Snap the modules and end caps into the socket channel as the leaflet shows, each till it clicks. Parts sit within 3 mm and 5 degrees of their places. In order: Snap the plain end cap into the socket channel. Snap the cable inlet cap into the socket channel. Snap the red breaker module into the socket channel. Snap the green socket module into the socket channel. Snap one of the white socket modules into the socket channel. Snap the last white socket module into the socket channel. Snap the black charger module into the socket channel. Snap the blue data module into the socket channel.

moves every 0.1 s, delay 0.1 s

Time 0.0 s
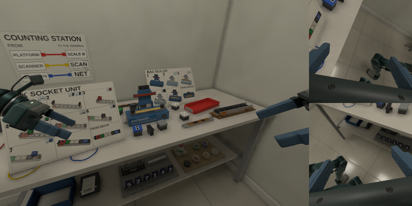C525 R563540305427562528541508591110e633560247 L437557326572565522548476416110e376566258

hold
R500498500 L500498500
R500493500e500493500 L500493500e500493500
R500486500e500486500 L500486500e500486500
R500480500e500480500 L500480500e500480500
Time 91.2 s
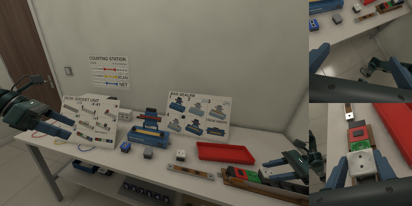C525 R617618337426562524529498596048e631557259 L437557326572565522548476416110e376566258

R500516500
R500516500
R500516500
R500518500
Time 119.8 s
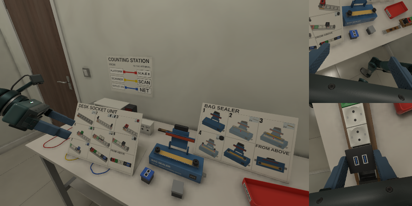C525 R666615264470594513541500591048e630541208 L437556326572565522548476416110e376566258

R499518501
R500518500
R500517500
R500516500
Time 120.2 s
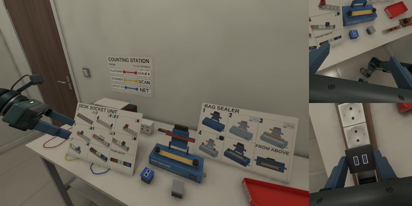C525 R666621264471595515542499591048e630543209 L437556326572565522548476416110e376566258

R500516500
R500517500
R499517501
R499516501
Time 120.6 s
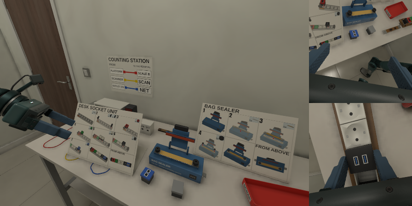C525 R666627264471595515542499591048e631544210 L437557326572565522548476416110e376566258

R499512500
hold
hold
R499504500
R499500500
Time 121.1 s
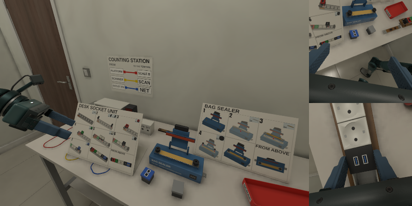C525 R667629265471594515542498591048e632545212 L437557327572565522548476416110e376566258

R499497500
R499495500
hold
R499497500
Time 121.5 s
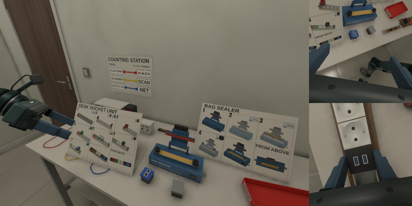C525 R666628264471595515542499591048e631544211 L437556326572565522548476416110e376566258

hold
R499498500500499501500
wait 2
R499503500e501505501
R499505500
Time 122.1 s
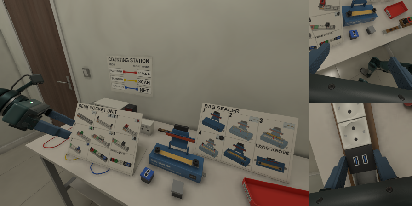C525 R666628264471595514542499591048e631544211 L437556326572565522548476416110e376566258

hold
R499500501500500501514
hold
hold
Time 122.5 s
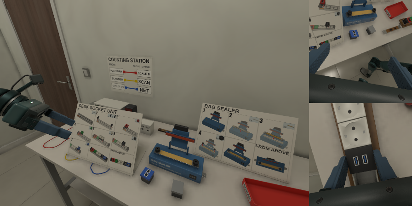C525 R666629264471595514542499591049e631546211 L437557326572565522548476416110e376566258

hold
R500499499
R500494500
R500488500
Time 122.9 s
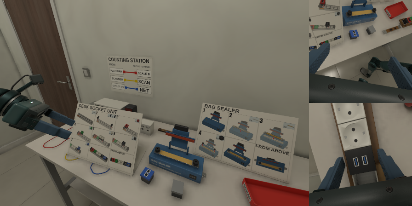C525 R666629264470594514542499591062e631546211 L437557326572565522548476416110e376566258

R497485502500501500500
R492486505500502500500
R481487513500505500500
R471487520500508500500
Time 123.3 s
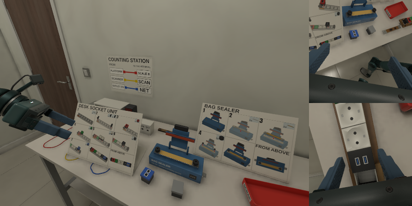C525 R664623265470594515543499590062e630543209 L437556326572565522548476416110e376566258

R462489525501510501500
R457492529501511501500e496494492
R454495531501512501500e497496494
R453495532502512501500
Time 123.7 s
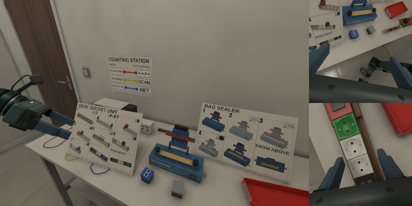C525 R650619275472594519554499584062e629539205 L437556326572565522548476416110e376566258

R453496531502512501500
R453497531501512502500
R453497531501512502500
R454498531501512501500e506499516
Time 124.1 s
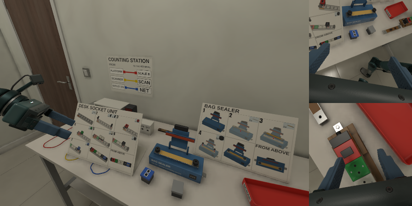C525 R630617288475594525568499573062e629537207 L437557326572565522548476416110e376566258

R453498530502512501500e507503518
R453498530502512501500
R453499530501513501500
R453501530501513501500
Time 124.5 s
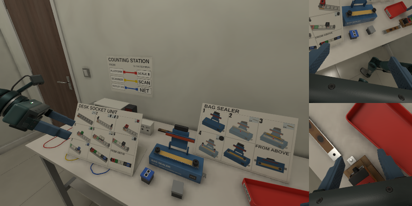C525 R610617300478593530580499561062e632538215 L437557326572565522548476416110e376566258

R452501530501512501500
R453500530501512501500
R453501529501513501500
R453502528501513501500
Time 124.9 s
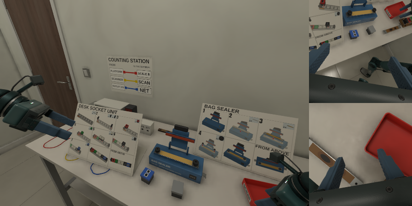C525 R590617313483593534589499546062e635542232 L437557326572565522548476416110e376566258

R452502527501513501500
R451501526502513501500
R450501525503514501500
R450502523504514501500
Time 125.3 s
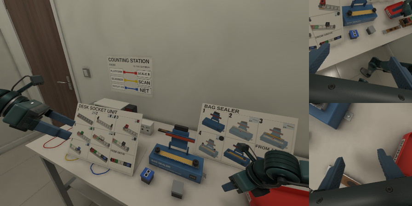C525 R570618324489592538596499529062e632552255 L437557326572565522548476416110e376566258

R449502520505514501500
R448501518506515501500e463521556
R447500515508515501500
R447500513509515501500
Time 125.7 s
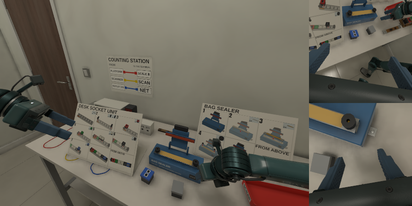C525 R549618333497589545600499509062e620561279 L437557326572566522548476416110e376566258

R447501511509516500500
R447501510510516499500
R447502509510516499500e431511537
R448504509510516499500e429496534
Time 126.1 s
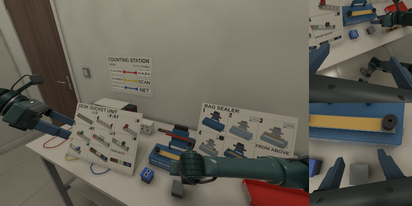C525 R527618338509582556599499486062e597571298 L437556326572565522548476416110e376566258

R448503511510515498500e424487529
R449504511509515497500e422484521
R453504509508514497500e426483512
R459503507507511497500e435485504
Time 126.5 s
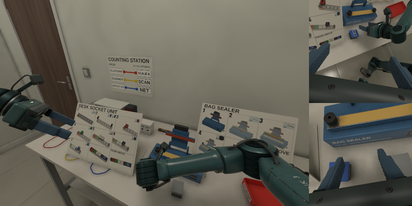C525 R506620342526573563593499463062e566567310 L437556326572566522548476416110e376566258

R470502505505508498500e451486500
R481501503503505499500e468490498
R491500502501503500500e484493499
hold
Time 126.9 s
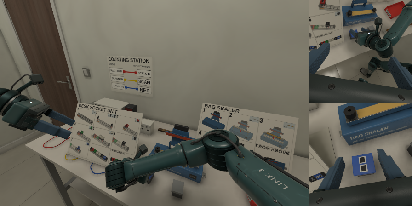C525 R493620344537567565587500451062e544562311 L437556326572565522548476416110e376566258

hold
hold
R501507501e499497500
R503514501e497496500
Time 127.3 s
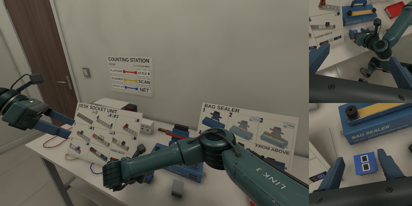C525 R492620345537567564587500450062e543560311 L437556326572565522548476416110e376566258

R504517502
R505518502
R503516501
R502512500
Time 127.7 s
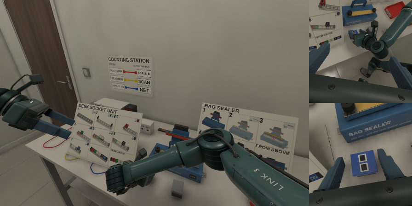C525 R493627345537567564587500450062e542561310 L437556326572565522548476416110e376566258

R500505500
R500502500
hold
R500500500500500500494
R500500500
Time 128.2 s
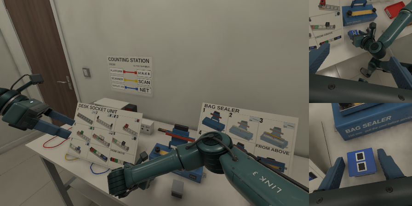C525 R494630346537567564587500450062e542563310 L437556326572565522548476416110e376566258

R500501500
R500501500500500500494
hold
R500500500500500500494
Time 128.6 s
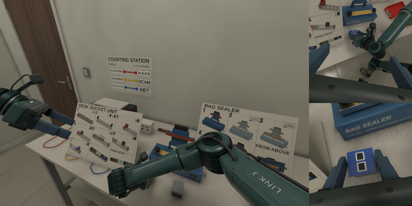C525 R494630346537567564587500450050e542563310 L437556326572565522548476416110e376566258

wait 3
R500500500500500500494
hold
hold
R502492499
R507484498499501501500
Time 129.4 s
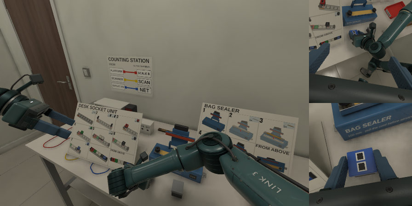C525 R494630346537567564587500450048e542563310 L437556326572565522548476416110e376566258

R518477497498504501500
R529473494496506502500
R539473491495507503500
R546475489495508503500e544474504
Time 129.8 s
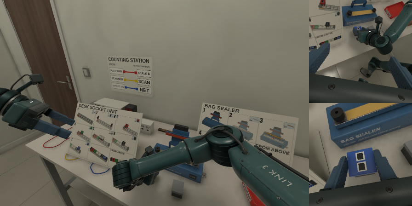C525 R501621344539570561584500446048e550558312 L437556326572565522548476416110e376566258

R550479487495510503500e543470501
R551482486495511503500 Le499498498
R552487485495511503500
R553491484496511504500
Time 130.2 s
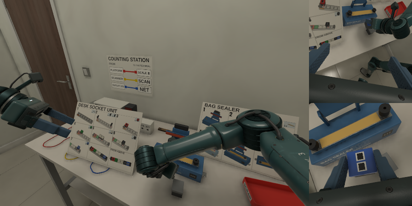C525 R520612339542576551577500436048e569547312 L437556326572565522548476416110e376565258

R553496482496511503500
R553498482497512502500
R553501481498512501500
R553503481498512501500
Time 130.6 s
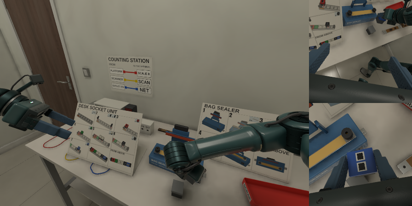C525 R542610332545580540566500425048e590546306 L437556326572565522548476416110e376565258

R553504481499512501500
R554504481499513501500
R554502482500513500500e539499464
R553501482500513499500e535498463
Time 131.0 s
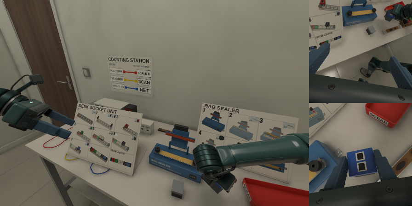C525 R565611324549582530552500414048e609547294 L437556326572565522548476416110e376565258

R553500482500514498500e533499461
R553499482500514498500e530500458
R553498481501513497500
R553498479501513497500
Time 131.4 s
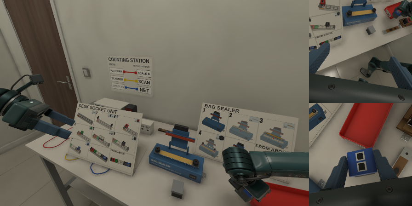C525 R587612316555581520534500406048e623546277 L437556326572565522548476416110e376565258

R552497477501513497500
R551496476500513497500
R550496474500513496500
R549497472500512496500
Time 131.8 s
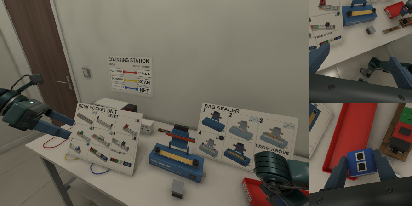C525 R609611307561579510516500401048e632548257 L437556326572565522548476416110e376565258

R548497470500511496500
R547497469500511496500
R546497468500511496500
R546498468500511496500e497502456
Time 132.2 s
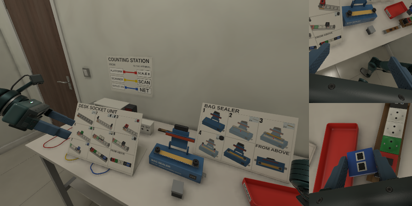C525 R629610295565576499499500400048e635549236 L437556326572565522548476416110e376565258

R546499467500511496500e495502458
R545500467499511496500e494501464
R545500466499511496500e493499468
R545501467499511497500e493498472
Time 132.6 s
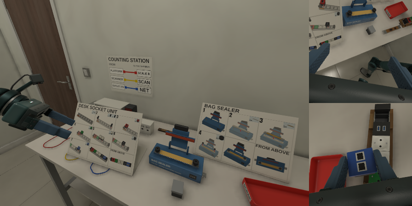C525 R648609281568572488483500401048e633549219 L437556326572565522548476416110e376565258

R544503467499510497500e493499477 Le501501501
R543505467499510497500e494499483
R540508470499509497500e495500488
R534508475499508497500
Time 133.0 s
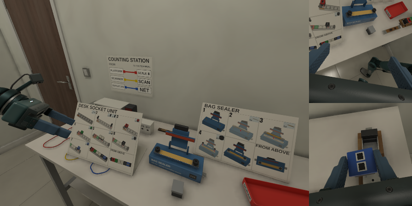C525 R667610267568569477468500405048e630549209 L437556326572565522548476416110e376566258

R524507482500506498500
R515506488500504499500
R507503495
R502501499
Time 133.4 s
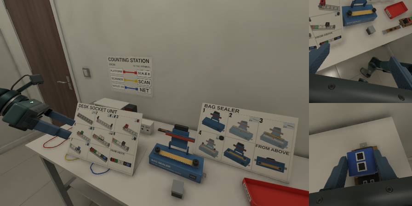C525 R678614259567567470459500409048e630549207 L437556326572565522548476416110e376566258

hold
hold
R500506498
R501512497500500501500
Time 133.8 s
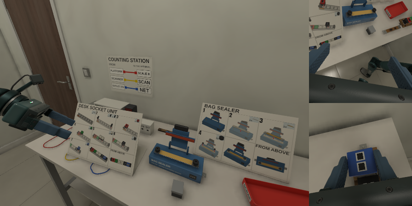C525 R679615259567567469459500409048e630549207 L437556326572565522548476416110e376566258

R501515498
R500515500500500501500
R500515500
R500515500
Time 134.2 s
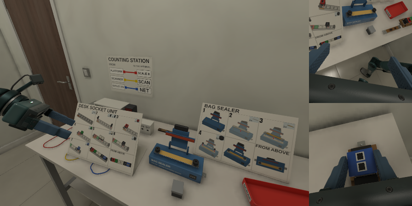C525 R679621258567568469459499409048e630549208 L437556326572565522548476416110e376566258

R499515500
R499514500
R500514500
R500517500e504496512
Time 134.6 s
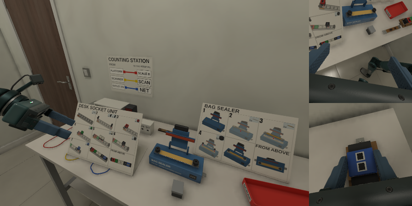C525 R680626258567567469458500409048e632550212 L437557326572565522548476416110e376566258

R499516500e504494513
R499515500e503496510
R499513500e502498507
Re501500504
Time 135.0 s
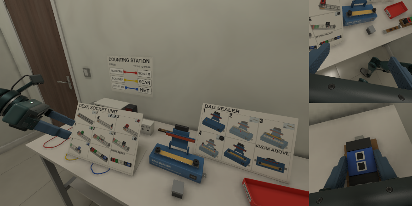C525 R680629258569566469458500409049e633548216 L438557327572565522548476416110e377566258

hold
hold
R499507500
R499502500
R499499500
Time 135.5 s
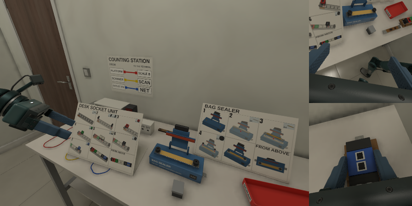C525 R680629258569566469458501409048e633548216 L437557327572565522548476416110e377566258

R499497500
hold
R499497501
hold
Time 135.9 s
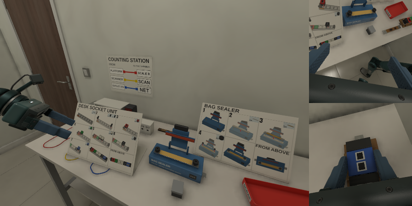C525 R679628258567568469458500409048e632547214 L437556326572565522548476416110e376566258

hold
R499502500
R499505500
hold
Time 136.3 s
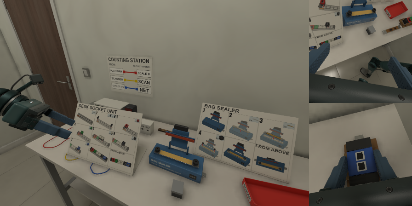C525 R679629258567568469458500409048e632547215 L437556326572565522548476416110e376566258

R499502501500500501514
R499501501
R500500500
hold
